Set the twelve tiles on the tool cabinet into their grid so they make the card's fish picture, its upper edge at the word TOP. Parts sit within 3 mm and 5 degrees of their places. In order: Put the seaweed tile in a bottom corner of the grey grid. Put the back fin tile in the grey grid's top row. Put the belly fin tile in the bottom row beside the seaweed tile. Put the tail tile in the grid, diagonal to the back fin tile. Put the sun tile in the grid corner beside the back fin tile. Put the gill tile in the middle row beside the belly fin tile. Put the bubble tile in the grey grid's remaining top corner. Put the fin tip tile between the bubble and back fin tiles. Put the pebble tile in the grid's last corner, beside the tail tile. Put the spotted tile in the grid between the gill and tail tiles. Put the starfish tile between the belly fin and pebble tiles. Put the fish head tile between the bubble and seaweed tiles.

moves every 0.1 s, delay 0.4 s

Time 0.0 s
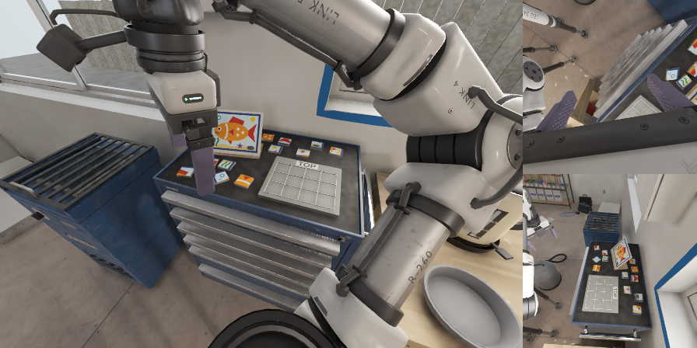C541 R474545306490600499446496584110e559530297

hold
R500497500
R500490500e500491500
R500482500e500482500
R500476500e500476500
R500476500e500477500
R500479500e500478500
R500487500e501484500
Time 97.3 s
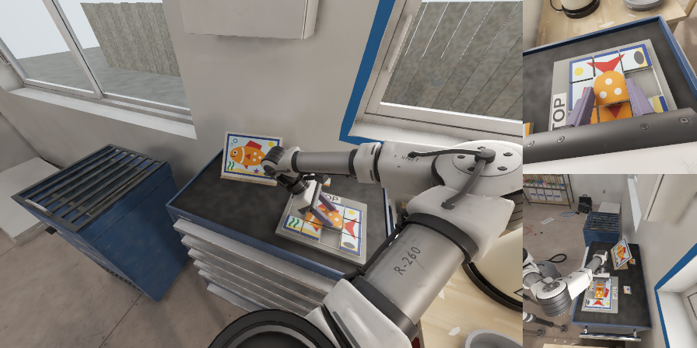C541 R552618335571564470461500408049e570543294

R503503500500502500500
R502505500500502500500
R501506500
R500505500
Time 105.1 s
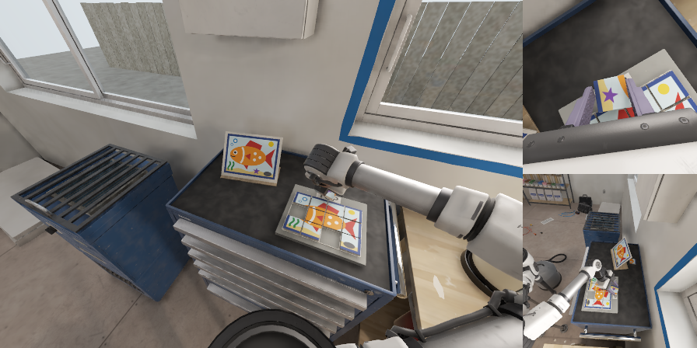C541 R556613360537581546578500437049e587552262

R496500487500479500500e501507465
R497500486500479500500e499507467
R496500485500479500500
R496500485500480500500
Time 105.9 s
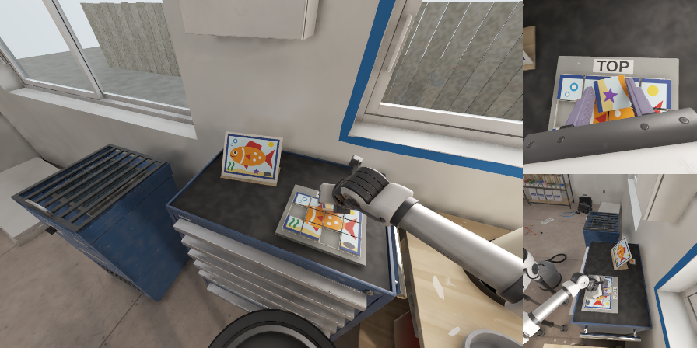C541 R553614348505581559600500491049e590559234

R496501485499479500500
R496501485499479500500
R496500485500479500500
R496500485500479500500
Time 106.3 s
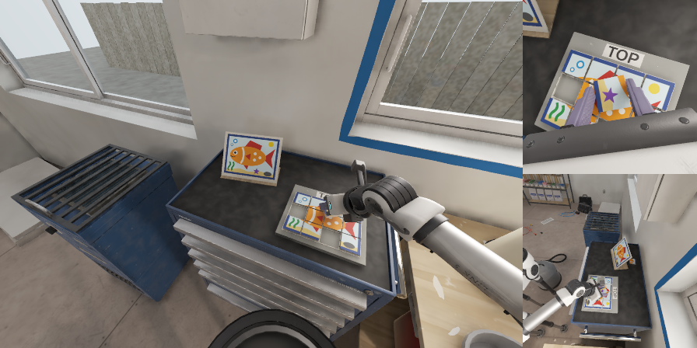C541 R551614342486580558597500524049e588566222

R496500485500479500500
R497500485500480500500
R497500484500480500500
R497500484500479500500
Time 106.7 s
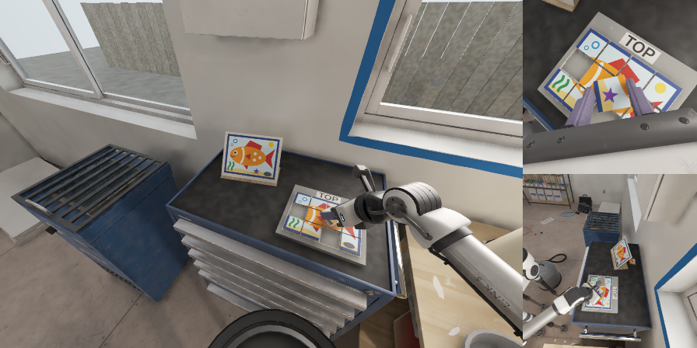C541 R549614336472581552588500548049e588572218

R496500485500479500500
R496500486500479500500
R497501488500480500500
R498507491500483500500
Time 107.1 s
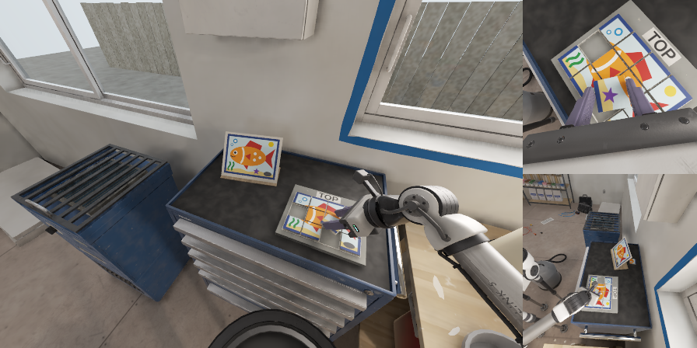C541 R548614330458581542571500571049e588579216

R499513494500486500500
R499511496500492500500
hold
hold
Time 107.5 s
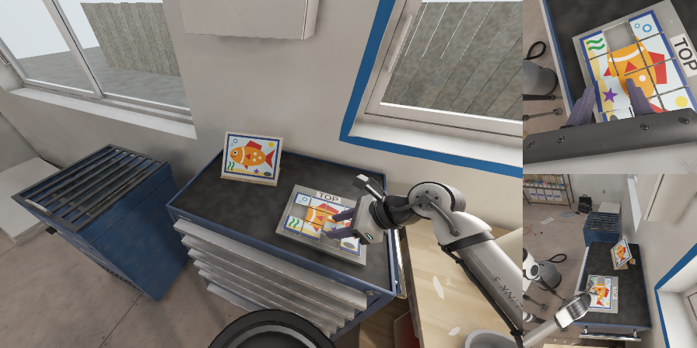C541 R547614324448581528547500588049e588584219

hold
R500503501
R499506501
R499507501
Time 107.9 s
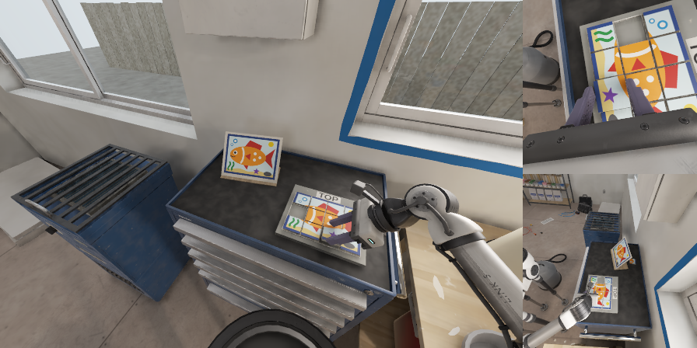C541 R547618323445581523539500592049e589587221

R499506500
R500505500
hold
hold
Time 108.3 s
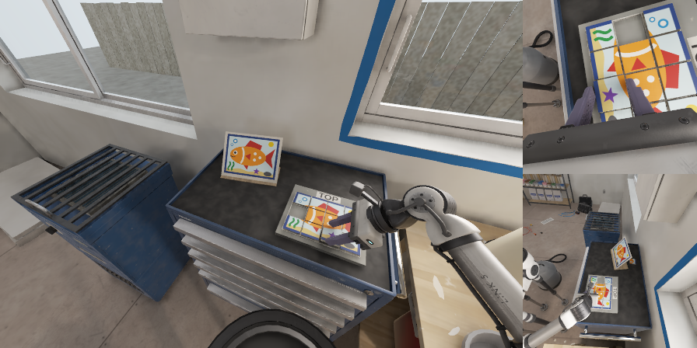C541 R546619323445580523539500592049e589588221

R500500500
hold
hold
R500500500500500500510
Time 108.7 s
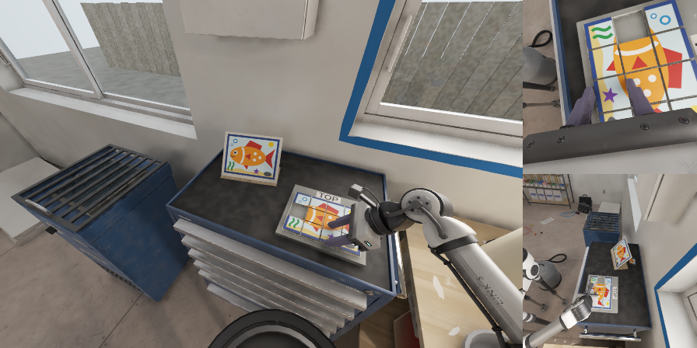C541 R546621323445581523539500592049e589589221

R500500500500500500507
hold
hold
hold
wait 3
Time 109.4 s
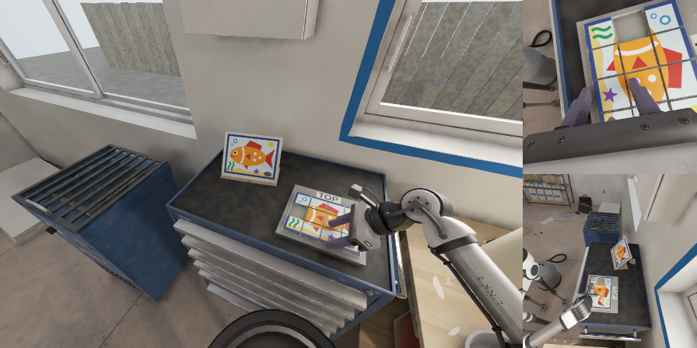C541 R546621323446581523539500592057e589589220

R500492500500500500505
R500484501
R499486507500500501500
R498493517501500502500
R497496531502500504500
R496495543502500505500
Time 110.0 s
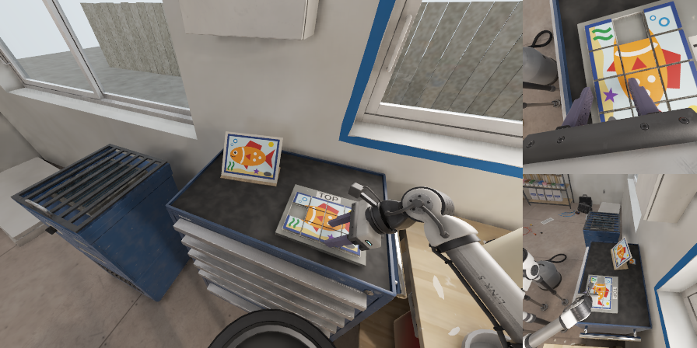C541 R546619323445581523539500592056e589588221

R495495551502500506500
R495495555503500506500
R495494556503500506500
R494494556503500506500
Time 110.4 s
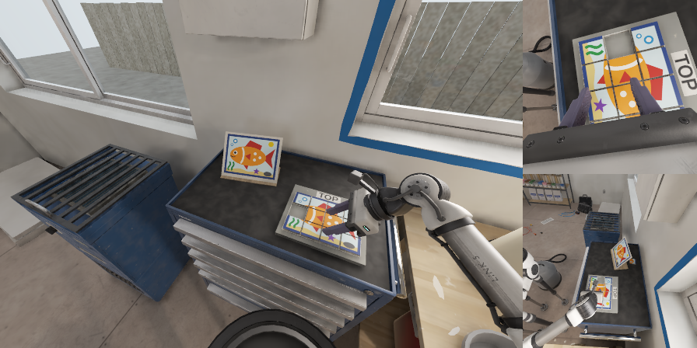C541 R545615332443578524539500592061e591587227

R494495555503501506500
R493497555503501506500
R492499555503501506500
R491501556503501506500
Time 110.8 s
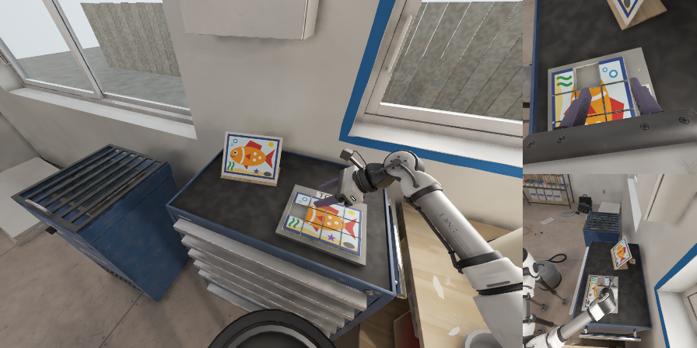C541 R543613354436572526538501592061e593589248

R490502556504502505500
R489503555504502505500
R488504553503501506500
R485505551502501505500
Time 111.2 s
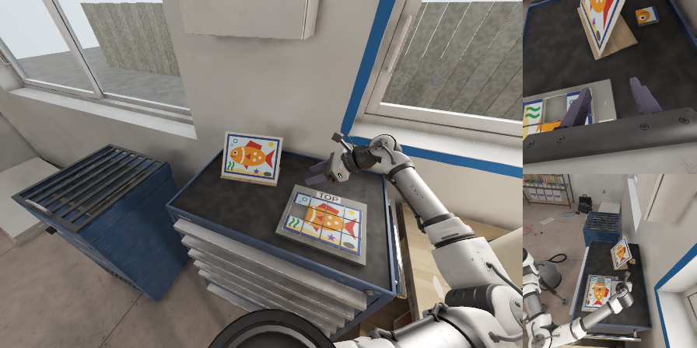C541 R540612377430565529539501592061e590590268

R476507545502501504500
R468510538502501502500
R465511529
R465511523
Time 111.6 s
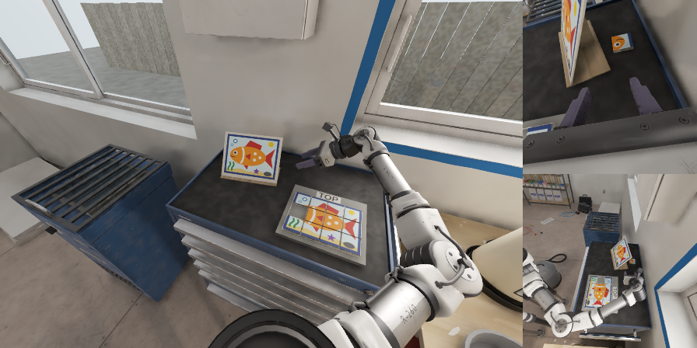C541 R535614399425559532540501592061e582593288

R471509516500501500500
R479507511
R488505507
R494502504
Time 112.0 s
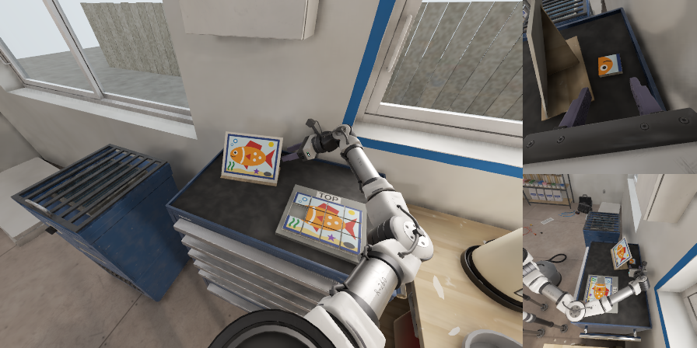C541 R522618413424556533540500592061e572594302

R497501502
hold
hold
hold
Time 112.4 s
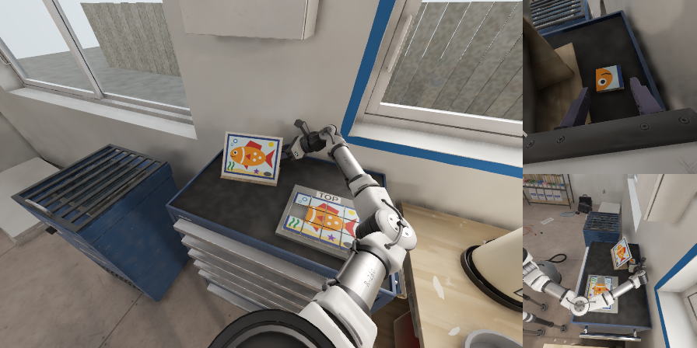C541 R514620418424556534541500591061e567595308

hold
hold
R500500499
Re502497498
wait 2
R500500500
R499501501
